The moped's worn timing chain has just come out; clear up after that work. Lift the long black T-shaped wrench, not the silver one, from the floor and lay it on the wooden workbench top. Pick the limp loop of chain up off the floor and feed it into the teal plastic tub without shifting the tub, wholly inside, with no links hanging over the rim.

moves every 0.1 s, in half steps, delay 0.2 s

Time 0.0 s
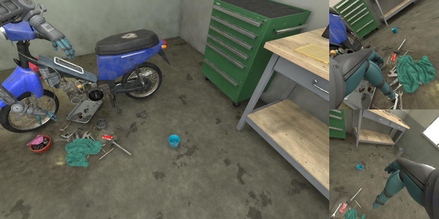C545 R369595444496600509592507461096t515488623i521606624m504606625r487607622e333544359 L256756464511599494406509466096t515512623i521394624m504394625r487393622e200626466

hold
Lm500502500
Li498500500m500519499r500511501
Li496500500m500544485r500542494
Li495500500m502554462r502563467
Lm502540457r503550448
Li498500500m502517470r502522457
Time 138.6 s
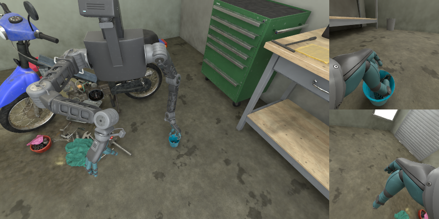C545 R432670332510599502439507421096t515488623i521606624m504606625r487607622e359619390 L516811461476581446417512554032t516485608i516421609m506456574r490460567e513691522

L497494484503532478500
L497494482503532476500
L497494482503532476500
L497492482503532478500
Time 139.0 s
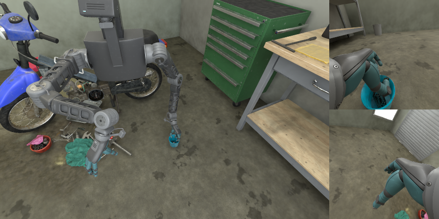C545 R432670333510599502439507421096t515488623i521606624m504606625r487607622e359619390 L516809457478585453434522572032t516485608i516421609m506456574r490460567e516690521

L497494482503532478500
L497494482503532478500
L495496482503532478500
L497498484503532478500
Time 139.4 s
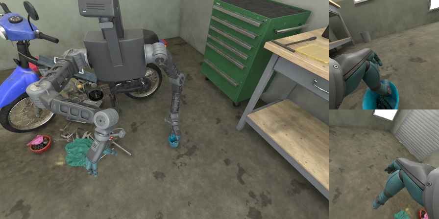C545 R432670333510599502439507421096t515488623i521606624m504606625r487607622e359619390 L515808454482590459455530585032t516485608i516421609m506456574r490460567e520689520

L497500484503532476500
L497502484503532476500
L495504484503532478500
L497506484503532478500
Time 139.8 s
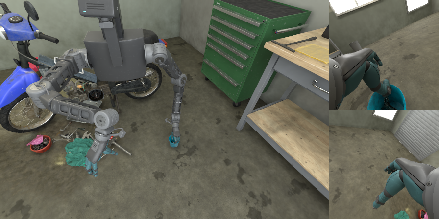C545 R432670333510600502439507421096t515488623i521606624m504606625r487607622e359619390 L515808451489593465481533592032t516485608i516421609m506456574r490460567e523688518

L497506486503530480500
L497506488503524482500
L498504492503518486500
L498502496
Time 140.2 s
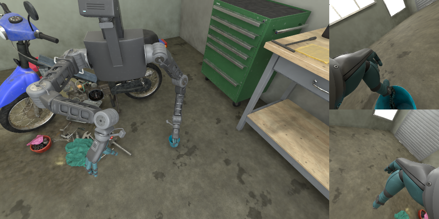C545 R432670332510600502439507421096t515488623i521606624m504606625r487607622e359619390 L515810448495595468504532595032t516485608i516421609m506456574r490460567e525688514

L500500498500504498500
hold
hold
hold
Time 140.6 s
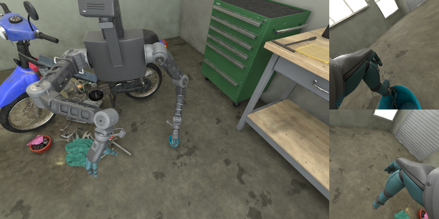C545 R432670333510599502439507421096t515488623i521606624m504606625r487607622e359619390 L514810447497595469510531594032t516485608i516421609m506456574r490460567e526688514

L500508500504500500500
L500516500508500498500
L498520498
L500520498
L500520500
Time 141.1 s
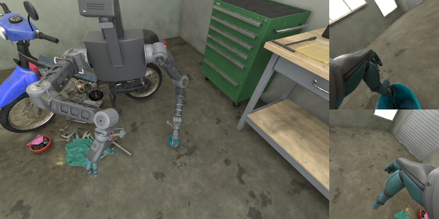C545 R432670333510599502439507421096t515488623i521606624m504606625r487607622e359619390 L514812448497596472510528596032t516485608i516421609m506456574r490460567e525689512

L500518500
L500516502
L500516502502500500500
L500518504
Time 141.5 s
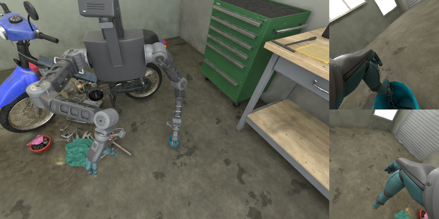C545 R432670333510600502439507421096t515488623i521606624m504606625r487607622e359619390 L515816448497596472510528596032t516485608i516421609m506456574r490460567e522691508

L502520504
L502520506t500501500
L500518506
L500516506
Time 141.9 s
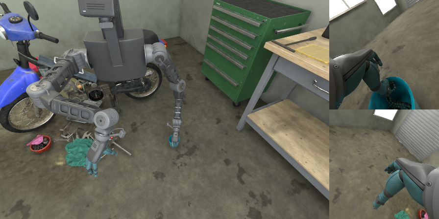C545 R432670333510600502439507421096t515488623i521606624m504606625r487607622e359619390 L515820448497596473510527596032t516485608i516421609m506456574r490460567e519694505

L502512502
L502508502
hold
hold
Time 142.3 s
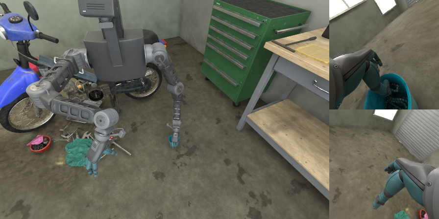C545 R432670332510600502439507421096t515488623i521606624m504606625r487607622e359619390 L515822449497596473510527596033t516486608i516421609m506456574r490460567e515696501

hold
L502482502
L502462504
L504444506e561456563
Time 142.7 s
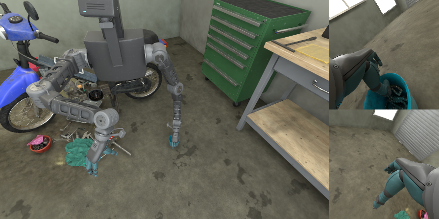C545 R432670332510600502439507421096t515488623i521606624m504606625r487607622e359619390 L515821449497596473510527596033t516486608i516421609m506456574r490460567e517695503

L504442506
L502460502
hold
hold
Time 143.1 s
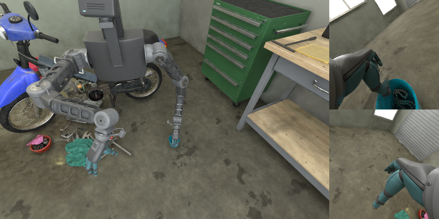C545 R432670333510599502439507421096t515488623i521606624m504606625r487607622e359619390 L516811450498596473510527596033t516486608i516421609m506456574r490460567e527687514

L496500498
hold
hold
L502478510492496502500
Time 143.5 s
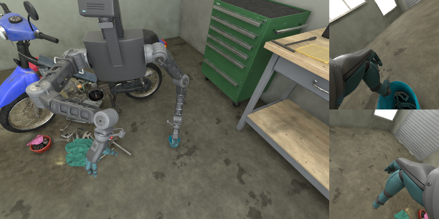C545 R432670332510600502439507421096t515488623i521606624m504606625r487607622e359619390 L515811450497596473510527596033t516486608i516421609m506456574r490460567e527687514

L499452518484494501500
L496428532476490501500
L496416540472488501500
L498410548468488500500
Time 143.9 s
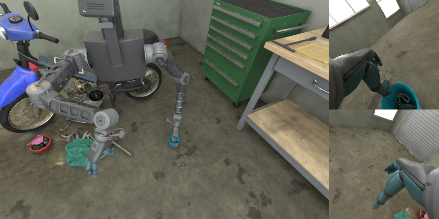C545 R432669332510599502439507421096t515488623i521606624m504606625r487607622e359619390 L515803452498593464506536593033t516486608i516421609m506456574r490460567e528683521

L498408550468488500500
L495408552468488498500
L495408554468488498500e506456548
L493412554470488499500
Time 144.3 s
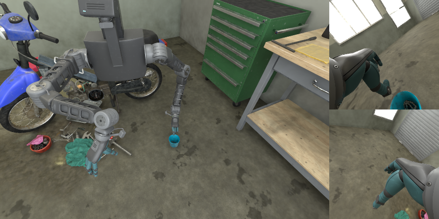C545 R432670332510599502439507421096t515488623i521606624m504606625r487607622e359619390 L514784462502584446499554584033t516486608i516421609m506456574r490460567e530674534

L496420550472490501500
L496434540476490501500
L497448530480492499500
L497470516
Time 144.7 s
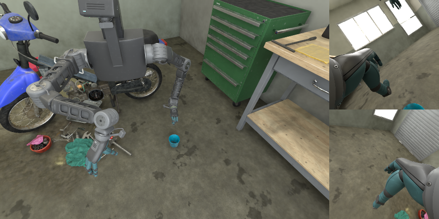C545 R432670333510599502439507421096t515488623i521606624m504606625r487607622e359619390 L514768471506573432493569572033t516486608i516421609m506456574r490460567e530666542

hold
hold
hold
hold
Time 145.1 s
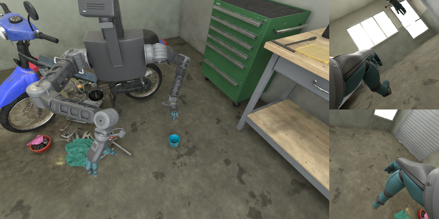C545 R432670333510599502439507421096t515488623i521606624m504606625r487607622e359619390 L514764473508569429492572569033t516486608i516421609m506456574r490460567e530664544

hold
hold
hold
hold
hold
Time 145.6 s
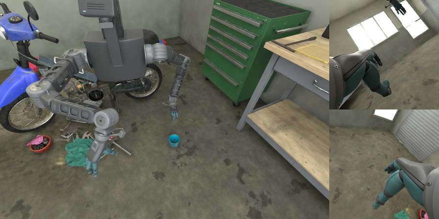C545 R432670333510600502439507421096t515488623i521606624m504606625r487607622e359619390 L513764473508569428492572569033t516486608i516421609m506456574r490460567e530664544

hold
hold
hold
hold
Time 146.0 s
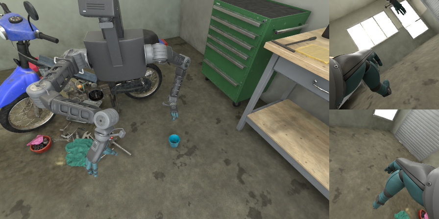C545 R432670333510600502439507421096t515488623i521606624m504606625r487607622e359619390 L513764473508569428492572569033t516486608i516421609m506456574r490460567e530664544

hold
hold
hold
hold
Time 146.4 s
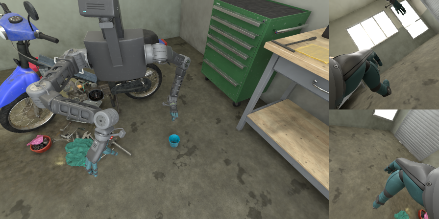C545 R432670333510600502439507421096t515488623i521606624m504606625r487607622e359619390 L513764473508569428492572569033t516486608i516421609m506456574r490460567e530664544

done
